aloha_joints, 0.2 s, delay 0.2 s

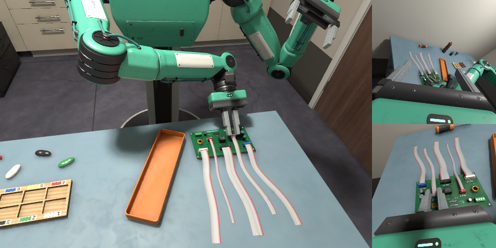R joints 84 -14 -111 100 -151 95 116, 482 209 33, 81 10 -57, 12 -99 0, 16. L joints 1 38 57 144 -86 88 20, 382 385 300, 82 -50 -29, -38 -84 39, 110. Torso joints 558. Camera 966 1 561, -70 9 -71, 9 100 4
[0.010, 0.672, 0.988, 2.515, -1.501, 1.529, 0.351, 1.00, 1.460, -0.240, -1.930, 1.752, -2.631, 1.666, 2.016, 0.14, 0.558]

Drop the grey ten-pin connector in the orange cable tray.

[0.010, 0.671, 0.989, 2.515, -1.501, 1.529, 0.351, 1.00, 1.471, -0.236, -1.913, 1.763, -2.621, 1.675, 2.008, 0.00, 0.558]
